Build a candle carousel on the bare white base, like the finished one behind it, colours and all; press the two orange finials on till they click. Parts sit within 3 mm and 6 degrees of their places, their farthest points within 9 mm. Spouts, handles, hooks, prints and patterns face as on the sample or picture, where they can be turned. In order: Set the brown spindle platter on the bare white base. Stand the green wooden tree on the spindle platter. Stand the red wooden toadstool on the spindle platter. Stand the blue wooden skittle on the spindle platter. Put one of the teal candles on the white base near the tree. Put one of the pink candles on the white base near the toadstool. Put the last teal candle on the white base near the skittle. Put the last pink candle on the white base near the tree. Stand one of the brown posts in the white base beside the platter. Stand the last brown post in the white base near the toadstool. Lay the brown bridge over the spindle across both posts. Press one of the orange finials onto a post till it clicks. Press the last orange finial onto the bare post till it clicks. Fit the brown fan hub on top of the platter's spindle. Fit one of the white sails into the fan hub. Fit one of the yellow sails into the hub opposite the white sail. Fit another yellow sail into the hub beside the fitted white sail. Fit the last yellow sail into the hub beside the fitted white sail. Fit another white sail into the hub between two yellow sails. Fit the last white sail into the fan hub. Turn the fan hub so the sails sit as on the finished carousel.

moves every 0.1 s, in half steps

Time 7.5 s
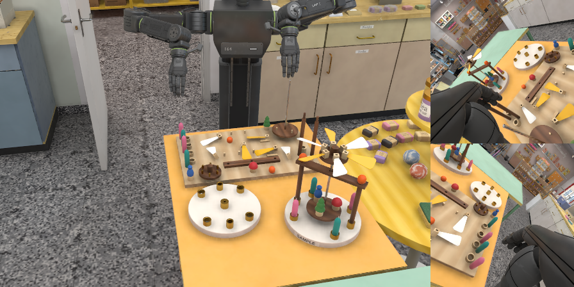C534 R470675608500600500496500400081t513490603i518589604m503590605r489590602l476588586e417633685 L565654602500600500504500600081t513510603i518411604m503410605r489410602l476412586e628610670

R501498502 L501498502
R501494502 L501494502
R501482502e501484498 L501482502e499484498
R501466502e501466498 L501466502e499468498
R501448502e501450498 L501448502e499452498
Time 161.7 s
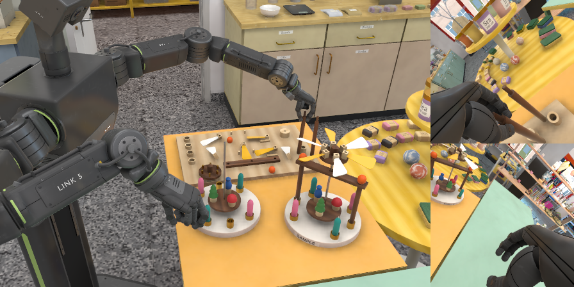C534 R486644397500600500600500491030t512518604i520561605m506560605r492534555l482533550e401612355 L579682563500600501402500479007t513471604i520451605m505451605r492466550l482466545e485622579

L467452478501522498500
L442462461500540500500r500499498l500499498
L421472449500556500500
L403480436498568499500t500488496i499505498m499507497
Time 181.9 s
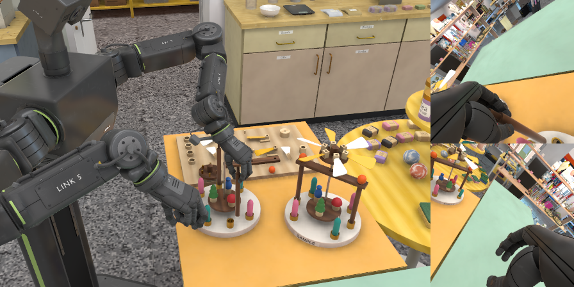C534 R486644396500600500600500491030t512518604i520561605m506560605r492534555l482533550e401612355 L517677472504600501418503557005t513470604i519450606m505454604r491464547l482465542e495612559

Lt502487495
hold
hold
L487500501498500499500
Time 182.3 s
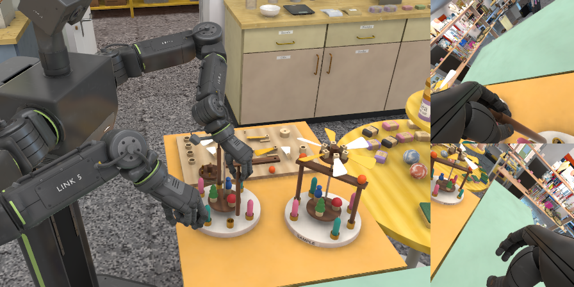C534 R486644396500600500600500491030t512518604i520561605m506560605r492534555l482533550e401612355 L517677472505600501418503557005t512470604i519450606m505454604r491464547l482465542e495611559

L476502498498500501500
L468504497495500503500
L466504497495502503500
L471506498
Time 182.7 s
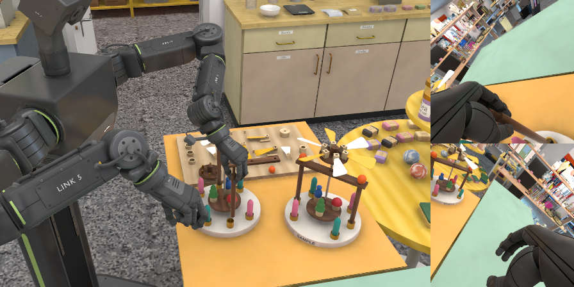C534 R486644396500600500600500491030t512518604i520561605m506560605r492534555l482533550e401612355 L513677472504600499418504557005t512470604i519450606m505454604r491464547l482465542e495612559

L482506499e501500496
L491508502
L498510501499500502500
L501510502
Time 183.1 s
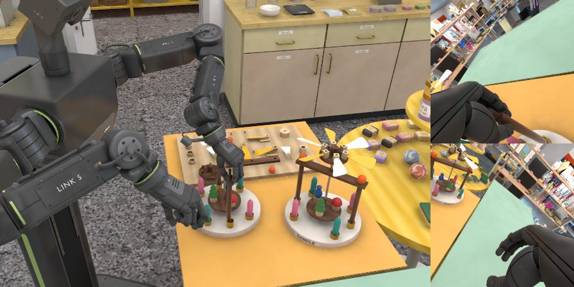C534 R486644396500600500600500491030t512518604i520561605m506560605r492534555l482533550e401612355 L511679471503600498418504558005t512470604i519450606m505454604r491464547l482465542e495613559

L503512503t503488496i498512495m501502500
L503510503
L503512503
L502512501
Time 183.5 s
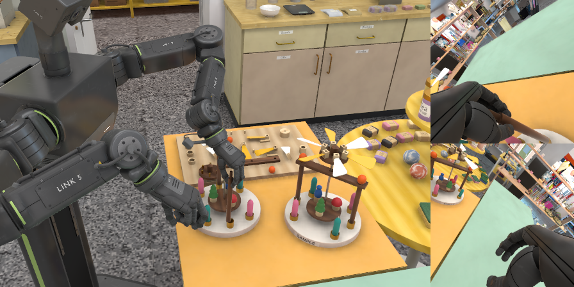C534 R486644397500600500600500491030t512518604i520561605m506560605r492534555l482533550e401612355 L512680472502600498418503558005t513471604i519451605m506454605r491464547l482465542e495614559

L499514502
L498520501
L498526501
hold
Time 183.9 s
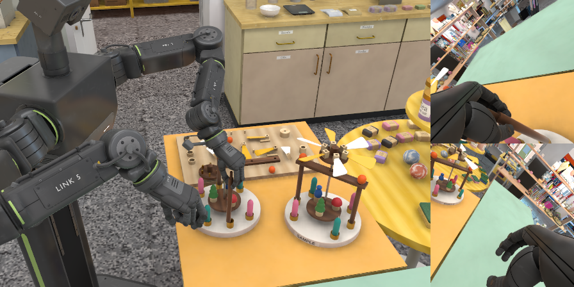C534 R485644397500600500600500491030t512518604i520561605m506560605r492534555l482533550e401612355 L511682471503600498418503558005t513471604i519451605m506454605r491464547l482465542e496615558

hold
L497510503
hold
hold
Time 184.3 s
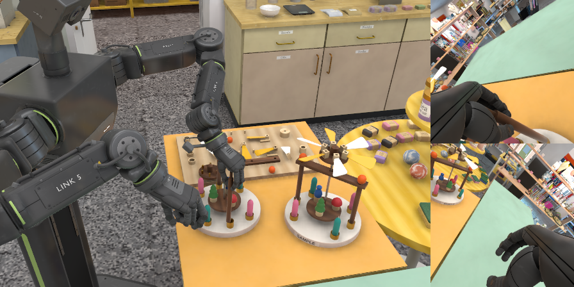C534 R485644397500600500600500491030t512518604i520561605m506560605r492534555l482533550e401612355 L511683471503600498418504558005t512471604i519451605m506455605r491464547l482465542e496616558

hold
L499504504
L499500504
L499496504
L501494504
